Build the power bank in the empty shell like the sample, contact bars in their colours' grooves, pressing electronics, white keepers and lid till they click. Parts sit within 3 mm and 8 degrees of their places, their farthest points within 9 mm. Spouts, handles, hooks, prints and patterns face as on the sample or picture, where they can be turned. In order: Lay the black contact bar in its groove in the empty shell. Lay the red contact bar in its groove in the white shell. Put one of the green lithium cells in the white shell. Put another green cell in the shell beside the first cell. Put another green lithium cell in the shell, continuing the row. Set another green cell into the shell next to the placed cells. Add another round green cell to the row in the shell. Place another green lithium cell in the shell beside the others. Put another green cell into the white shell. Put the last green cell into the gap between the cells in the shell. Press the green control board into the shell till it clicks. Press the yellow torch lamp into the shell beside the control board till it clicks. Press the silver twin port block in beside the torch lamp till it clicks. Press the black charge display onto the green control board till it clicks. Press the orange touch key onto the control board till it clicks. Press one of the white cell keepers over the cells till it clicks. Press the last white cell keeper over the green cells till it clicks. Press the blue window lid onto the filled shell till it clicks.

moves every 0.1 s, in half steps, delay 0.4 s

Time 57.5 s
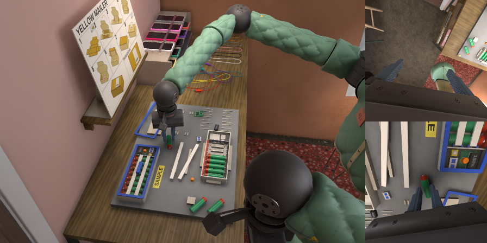C541 R486709454500600500400500491021e562632554 L531639310500600500505500600110e636624252

hold
R502498502500500500497
hold
R502496502500500500497
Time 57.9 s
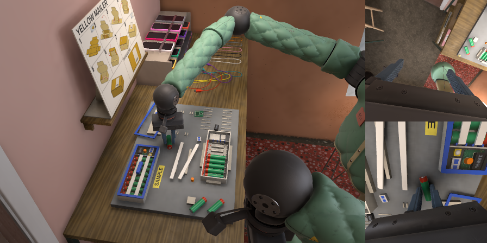C541 R486711454500600500400500491021e562633554 L531639310500600500505500600110e636624252

hold
R502496502500500502497
hold
R502486502
R502468502
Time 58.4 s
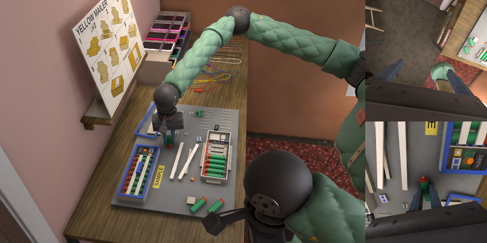C541 R486711454500600500400500491017e562633554 L531639310500600500505500600110e636624252

R506458499500506498500
R514460496499514496500
R531466491499534494500
R554474484499560490500e503480493
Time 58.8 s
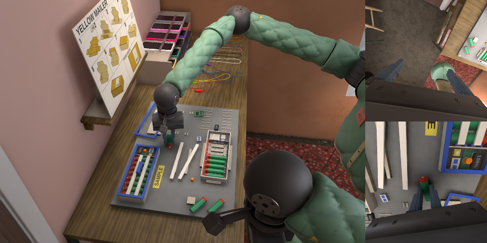C541 R486710454500600500400500491017e562633554 L531639310500600500505500600110e636624252

R569482478496578488500e504482497
R575486475494586489500e507484505
R579488474492592487500e510486513
R579492474490594487500e515486518
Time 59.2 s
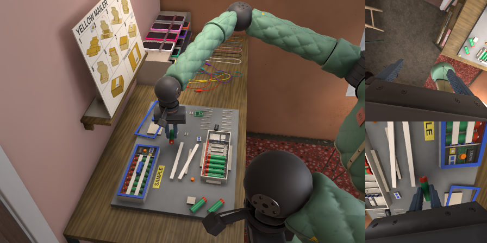C541 R491702452503600500401503510017e563629554 L531639310500600500505500600110e636624252

R579496472488594490500e518486524
R579500474487592492500e520486525
R575500473485590494500e522478523
R573506475485586496500e523472517
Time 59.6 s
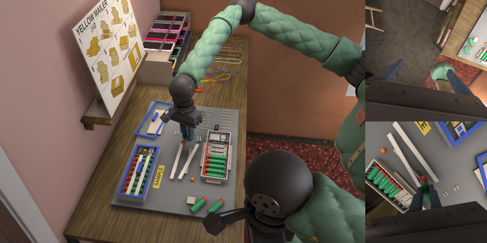C541 R507700446509599491427513567017e567623557 L531639310500600500505500600110e636624252

R564506478488572498500e517472508
R547512487492552499500e508482501
R527512492494532499500e499494496
R512508498496514499500e495502493
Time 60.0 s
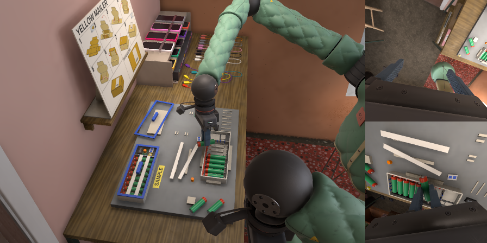C541 R523701440503597476485524596017e573618564 L531639310500600500505500600110e636624252

Re493506493
R503498504500500500500
hold
hold
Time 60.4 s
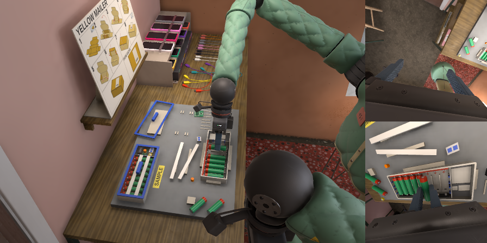C541 R531704437494596471518529594017e576612566 L531639310500600500505500600110e636624252

hold
R502506502
R502514502
R502518502
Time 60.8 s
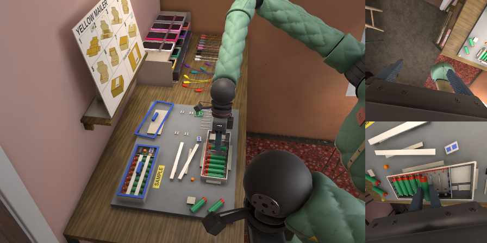C541 R531704437494596471518530594017e577611566 L531639310500600500505500600110e636624252

R502518500
R502514500
R502506502
hold
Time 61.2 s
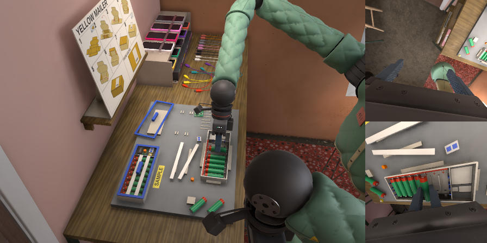C541 R531706437495596471518529594017e576612566 L531639310500600500505500600110e636624252

R502498502
hold
hold
hold
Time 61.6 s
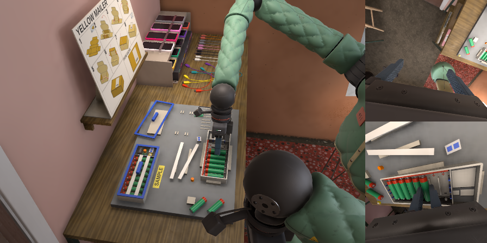C541 R531709437495596471518530594017e575614565 L531639310500600500505500600110e636624252

R502498502500500500504
hold
hold
hold
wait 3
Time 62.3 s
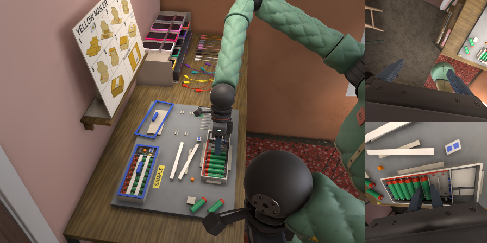C541 R531709437495596471518529594021e575614565 L531639310500600500505500600110e636624252

R502478502
R502460500
R501454490502496500500
R498460476504488499500
R493470442508472501500
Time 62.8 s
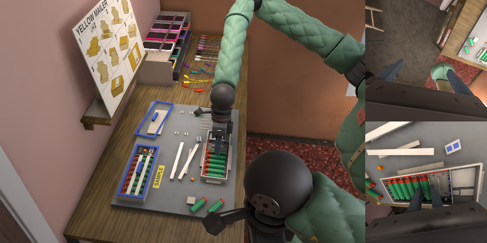C541 R531709437495596471518529594021e575614565 L531639310500600500505500600110e636624252

R489480411514456500500e441500389
R487488387518448501500
R488492376519444503500
R490498376517442506500
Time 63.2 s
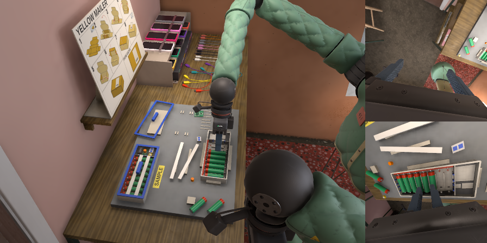C541 R531700433497596473512527595021e575611563 L531639310500600500505500600110e636624252

R488506378517442506500
R489510384515444508500e461522344
R490516394514450510500
R493516424509464509500
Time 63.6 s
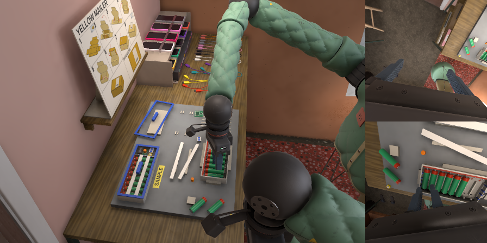C541 R527699409504599486475515596021e563610538 L530640310500600500505500600110e635624252

R496516458505480505500
R498510484501490504500
hold
hold
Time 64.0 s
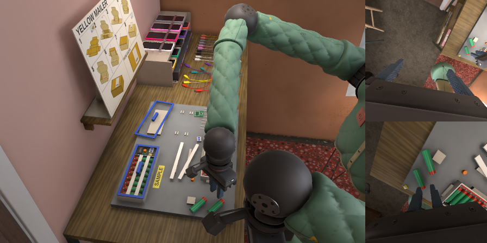C541 R525702385502600499439502580021e556613507 L531639310500600500506500600110e635624252

hold
hold
hold
R500512502
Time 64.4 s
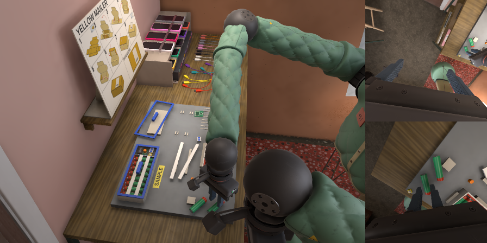C541 R524704381500600500434500575021e554615500 L531639310500600500506500600110e635623252

R501524504
R502530502
R502524502
R502514502
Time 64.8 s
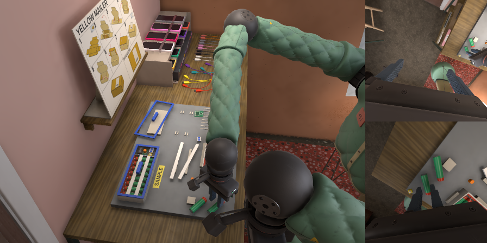C541 R524704381500600500434500575021e554615500 L531639310500600500505500600110e636624252

R502506502
hold
hold
hold
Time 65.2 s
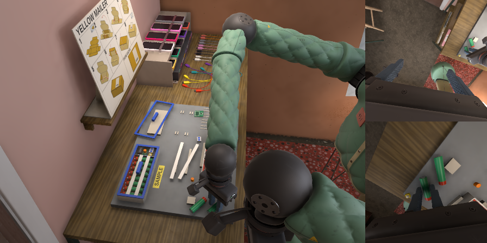C541 R524711381500600500434500575021e553618500 L531639310500600500505500600110e635624252

R502496502500500500497
hold
hold
R502498502500500500497
hold
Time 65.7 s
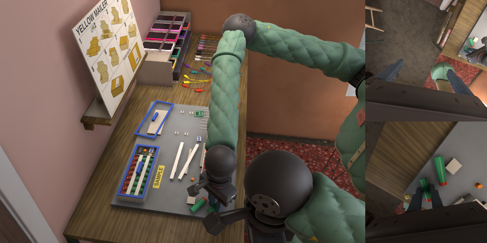C541 R524711381500600500434500575021e553619500 L531639310500600500505500600110e635624252

R502498502500500500497
R502486502
R502466502
R503450508500496500500
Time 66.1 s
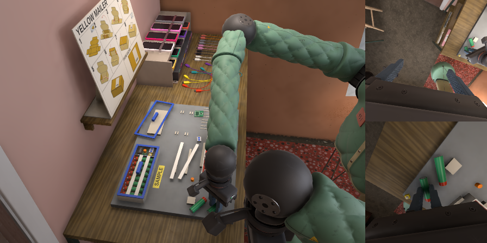C541 R524711381500600500434500575017e553619500 L531639310500600500505500600110e635624252

R504448516498488498500
R505458536495468495500
R507472564492442489500e494532568
R512482583492422485500e494544584
R514484595491412483500
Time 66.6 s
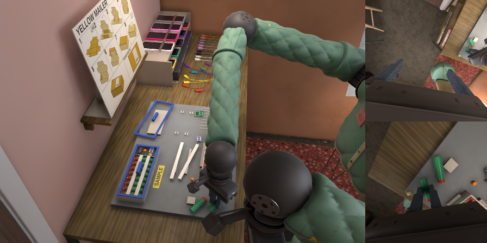C541 R524706382500600500434500575017e554616501 L531639310500600500505500600110e635624252

R517488599495406481500
R516492597499406480500
R517494599503402479500
R515498599507404479500e501530532
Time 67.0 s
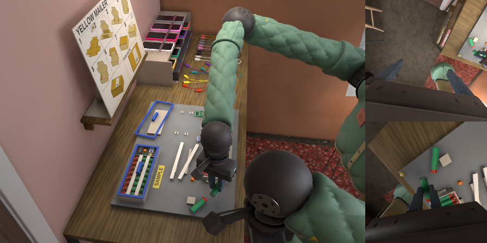C541 R526699393507600497411508544017e554619516 L531639310500600500505500600110e635624252

R515502599509406480500e502520524
R517506601513404482500e503514522
R517510599516406485500e510480515
R514512597519406489500e519438507
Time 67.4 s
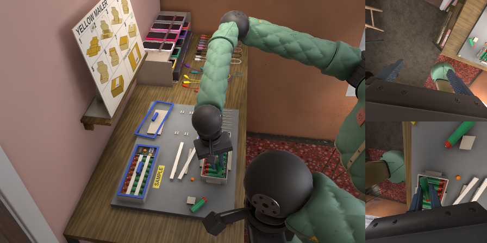C541 R529698414521598505405522476017e555629531 L531639310500600500505500600110e636624252

R512510581515422494500e522428501
R509514557512446496500e512462500
R505514534508470499500
R502508514504488499500
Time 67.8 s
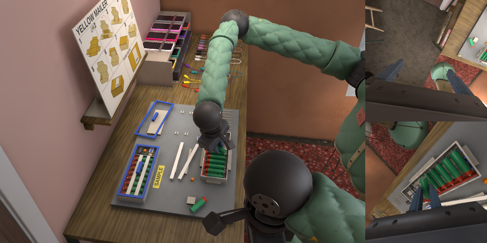C541 R531700435522593529445537425017e557629539 L531639310500600500505500600110e636624252

hold
hold
hold
R502496502
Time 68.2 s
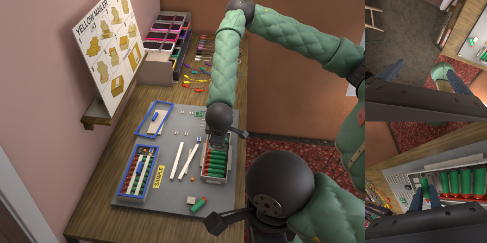C541 R533703448509589544482545412017e561619541 L531639310500600500505500600110e636624252

hold
R500502502
R502510502
R502514502
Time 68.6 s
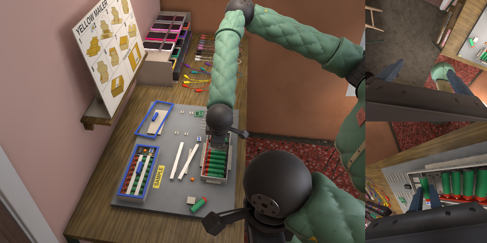C541 R533704448509589545483545413017e561619541 L531639310500600500505500600110e636624252

R502516502
R502514502
R502510502
hold
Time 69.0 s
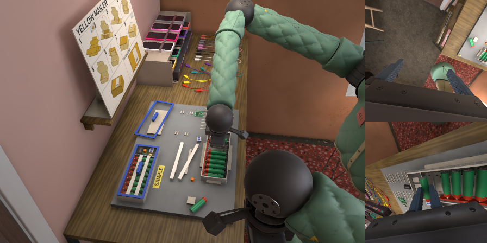C541 R533705448509589545483545413017e560620541 L531639310500600500505500600110e636624252

hold
hold
R502498502500500500504
hold
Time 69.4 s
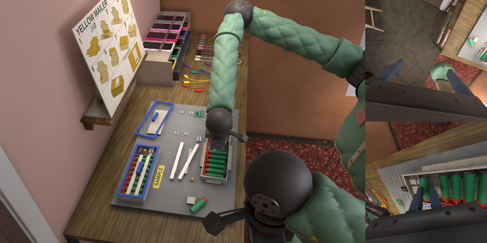C541 R533708448509589545483545413017e560622541 L531639310500600500505500600110e636624252

hold
hold
hold
hold
hold
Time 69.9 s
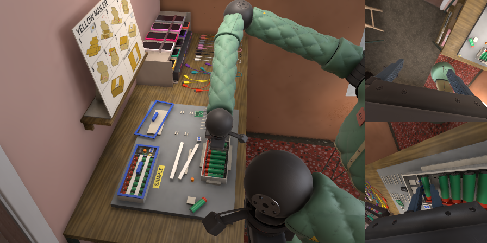C541 R533708448509589545483546413021e560622541 L531639310500600500505500600110e636624252

hold
hold
R502478502
R502458502
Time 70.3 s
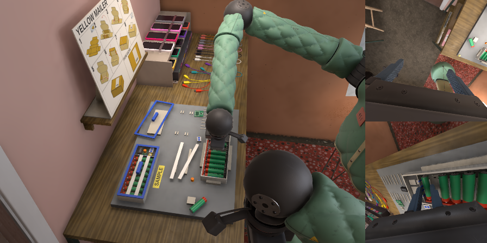C541 R533708448509589545483546413021e560622541 L531639310500600500505500600110e636624252

R499452492498510500500
R495460481494522503500e497490482
R488472457491546505500e490500471
R482482434487570506500e485510464
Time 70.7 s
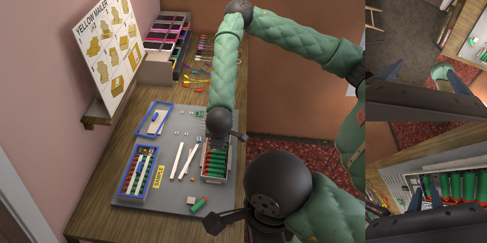C541 R533706448509589545483546413021e560621541 L531639310500600500505500600110e636624252

R478490418483586509500e482516458
R475490415484590513500e484512462
R475492413486592516500e486506462
R477496412489594520500e488500457
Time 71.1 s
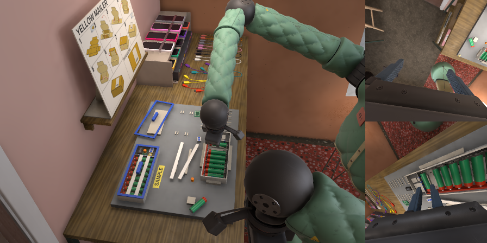C541 R531698441517591537460541418021e560618539 L531639310500600500505500600110e636624252

R477500412493594519500e491490451
R475502413495592521500e493480440
R475506411499592522500e495472426
R475512413503592522500e497470413
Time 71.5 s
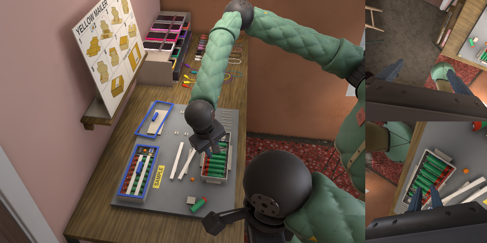C541 R525697423524596513414528457021e558618532 L531639310500600500505500600110e636624252

R475514415505592519500e499466397
R478516422507584517500
R483516440506566513500
R490518463505542509500
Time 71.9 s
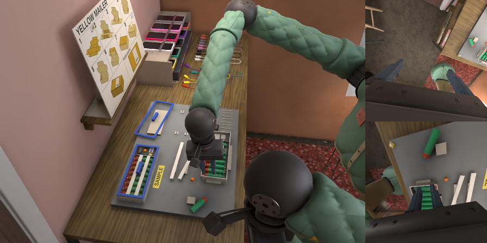C541 R520699404513599498403513522021e558612521 L531639310500600500505500600110e636624252

R496510484503520506500
hold
hold
hold
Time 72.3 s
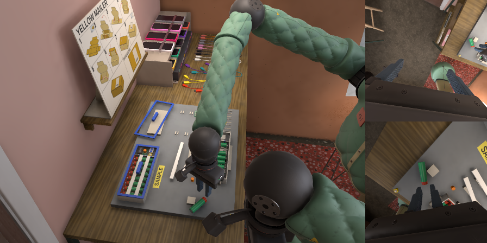C541 R515703388502600499428502570021e559605502 L531639310500600500505500600110e635624252

hold
R502498500
hold
hold
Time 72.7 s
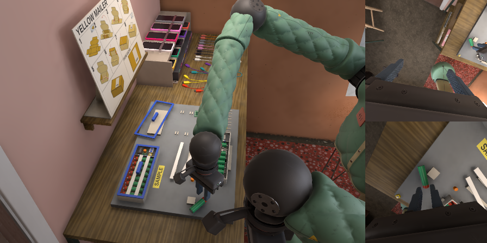C541 R515704387500600500432500573021e559604498 L531639310500600500506500600110e635623252

R501510504500502500500
R501524504
R502528502
R502522502
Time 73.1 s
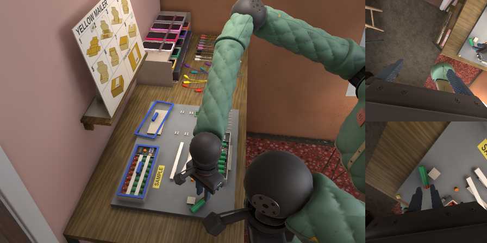C541 R515704387500600500432500573021e559604498 L531639310500600500505500600110e636624252

R502514502
R502506502
hold
hold
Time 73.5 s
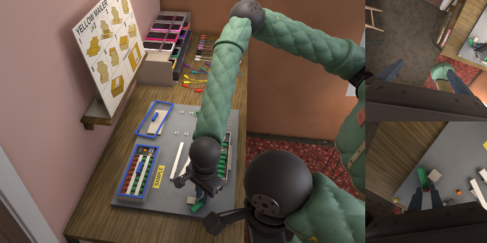C541 R515709387500600500433500574021e558606497 L531639310500600500505500600110e635624252

hold
R502498502500500500497
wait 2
R503496504498500500497
hold
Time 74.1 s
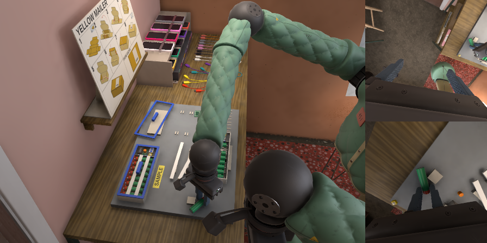C541 R515711387500600500432500574021e557607497 L531639310500600500505500600110e635624252

R500496502500500500497
R502486502
R502466502
R503450506500496500500
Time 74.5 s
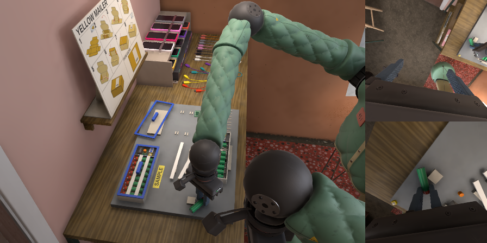C541 R515711387500600500432500574017e557607497 L531639310500600500505500600110e635624252

R504442512500490500500
R508452527502470500500e503496518
R514470551506444497500e497510535
R517482570507424495500e494520552
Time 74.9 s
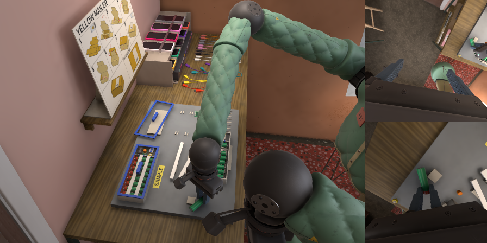C541 R515708387500600500432500574017e558606498 L531639310500600500505500600110e635624252

R518488582507412495500e495522561
R519490586510406497500
R521490586510404501500
R523490584510406501500e506516566
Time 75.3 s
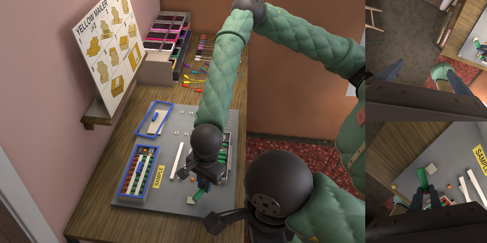C541 R516699393501600502418499557017e560603504 L531639310500600500505500600110e635624252

R521494586510404502500e510512569
R519498586509404505500e515512575
R519502588509406505500e518514582
R521504584507408507500e523520586
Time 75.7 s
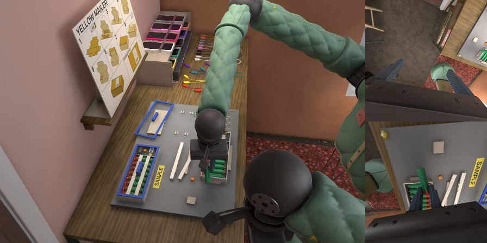C541 R519698410499600509400499493017e561605520 L531639310500600500505500600110e636624252

R520506580505410507500e526524591
R518510570505422505500e524528579
R511512549503446506500e514526555
R506512525501470504500e504522526
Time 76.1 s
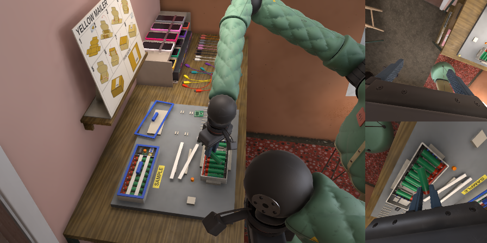C541 R523698428488599511428499430017e565606539 L531639310500600500505500600110e636624252

R503506510
hold
hold
R501496504
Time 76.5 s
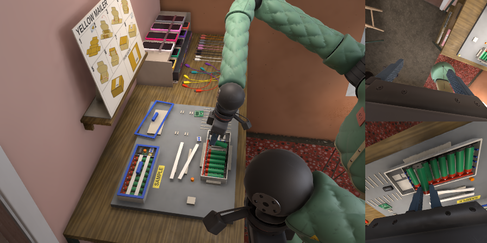C541 R527700443479598505476500403017e572610556 L531639310500600500505500600110e636624252

R501496504500500500500
hold
hold
hold
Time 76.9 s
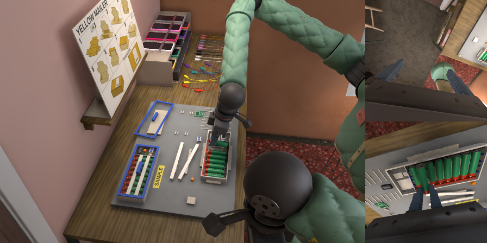C541 R527701444478597504481500402017e572611558 L531639310500600500505500600110e636624252

R504506501
R504516501500500498500
R502524502
R500522502
R502516502
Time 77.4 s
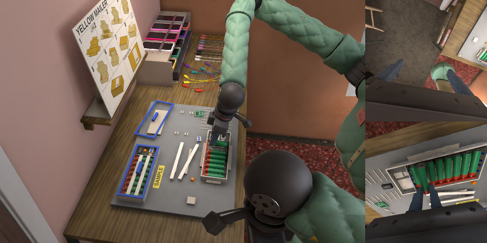C541 R527701444478597504481500402017e572611558 L531639310500600500506500600110e636624252

R504508501
hold
hold
hold
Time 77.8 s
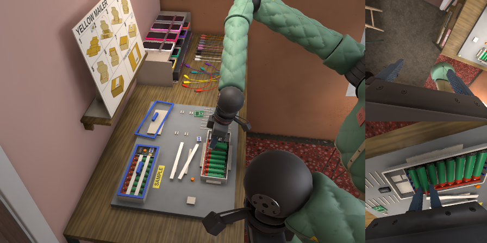C541 R527706444479598504481500402017e571613558 L531639310500600500505500600110e636624252

hold
R502496502500500500524
hold
hold
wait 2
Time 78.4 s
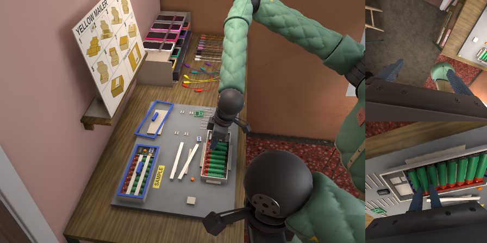C541 R527707444479598504481500402017e570614558 L531639310500600500505500600110e636624252

hold
R500480502
R501466506500502500500
R499464520500516498500
R495474537501532496500e509488507
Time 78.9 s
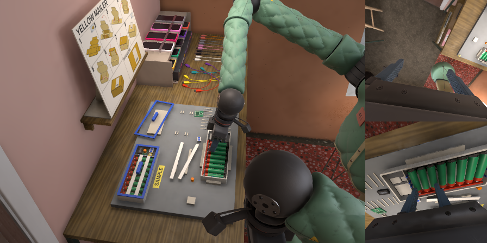C541 R527707444479598504481500402041e570614558 L531639310500600500505500600110e636624252

R489484564501556492500e515490516
R484490585498576488500e519500530
R482496596496584486500e520512539
R480502600496588486500e523514545
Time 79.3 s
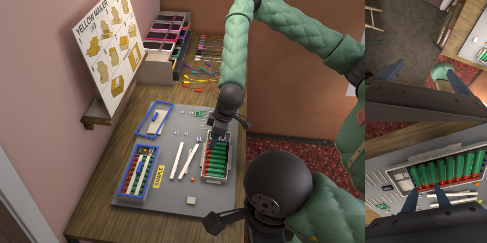C541 R527702445479598505477500403041e572612559 L531639310500600500505500600110e636624252

R482506600494588487500e526520551
R482510598492588489500e528526554
R484516595491586491500e531532558
R485520587489578494500e532528554
